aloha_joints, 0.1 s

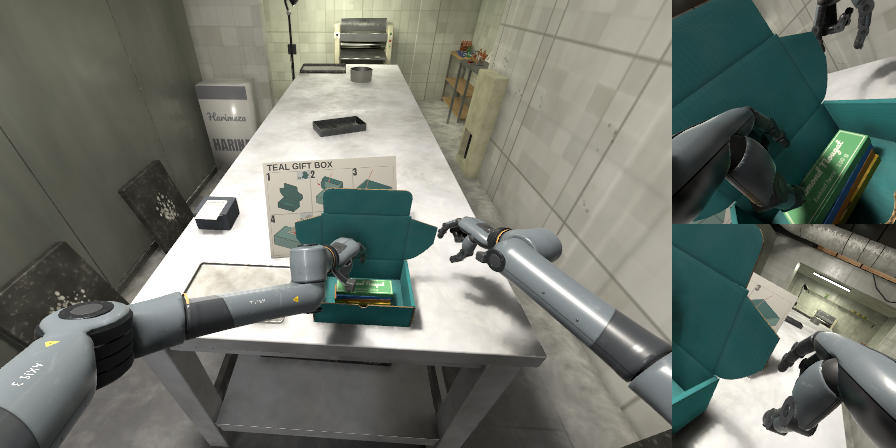R joints 33 51 -35 82 60 -27 12, 734 -268 154, 31 29 -90, 90 21 38, 34, tips 17 12 124, 27 81 125, 6 44 75, -13 40 67. L joints 55 34 -77 78 14 -28 69, 691 -18 101, 25 -19 -95, -85 43 -31, 35, tips 17 -11 124, 27 -81 125, 6 -44 75, -13 -40 67. Torso joints 855. Base. Head 3 38. Camera 137 4 683, 79 4 -62, 5 -100 0
[0.966, 0.602, -1.352, 1.367, 0.244, -0.486, 1.203, 0.36, 0.017, -0.011, 0.124, 0.027, -0.081, 0.125, 0.006, -0.044, 0.075, -0.013, -0.040, 0.067, 0.574, 0.886, -0.610, 1.436, 1.053, -0.478, 0.209, 0.36, 0.017, 0.012, 0.124, 0.027, 0.081, 0.125, 0.006, 0.044, 0.075, -0.013, 0.040, 0.067, 0.855, 0.000, 0.000, 0.000, 0.045, 0.663]

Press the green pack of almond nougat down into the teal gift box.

[0.936, 0.577, -1.348, 1.308, 0.184, -0.419, 1.179, 0.37, 0.017, -0.011, 0.124, 0.026, -0.082, 0.125, 0.006, -0.044, 0.075, -0.013, -0.040, 0.066, 0.575, 0.883, -0.610, 1.432, 1.050, -0.476, 0.209, 0.36, 0.017, 0.011, 0.124, 0.027, 0.081, 0.125, 0.006, 0.044, 0.075, -0.013, 0.040, 0.066, 0.855, 0.000, 0.000, 0.000, 0.046, 0.663]
